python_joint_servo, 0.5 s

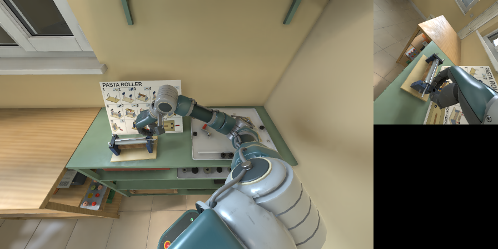R joints 33 47 -28 124 60 -82 -6, 477 -134 159, 10 -10 -99, 61 79 -2, 13, tips 15 34 124, 24 62 125, 7 61 125, -10 42 56, -22 41 51. Torso joints 721. Base. Head -39 50. Camera 113 -53 618, 50 -40 -77, -63 -78 0
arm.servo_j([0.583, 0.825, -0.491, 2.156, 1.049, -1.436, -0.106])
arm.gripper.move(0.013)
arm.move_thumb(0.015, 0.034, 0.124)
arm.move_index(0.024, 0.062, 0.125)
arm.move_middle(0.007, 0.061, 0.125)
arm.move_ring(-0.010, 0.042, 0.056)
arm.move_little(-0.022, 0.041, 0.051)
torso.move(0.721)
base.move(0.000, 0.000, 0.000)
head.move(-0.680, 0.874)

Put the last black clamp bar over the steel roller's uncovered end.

arm.servo_j([0.642, 0.682, -0.614, 2.097, 0.946, -1.437, -0.103])
arm.gripper.move(0.000)
arm.move_thumb(0.017, 0.051, 0.117)
arm.move_index(0.023, 0.055, 0.123)
arm.move_middle(0.006, 0.052, 0.122)
arm.move_ring(-0.011, 0.042, 0.056)
arm.move_little(-0.021, 0.041, 0.051)
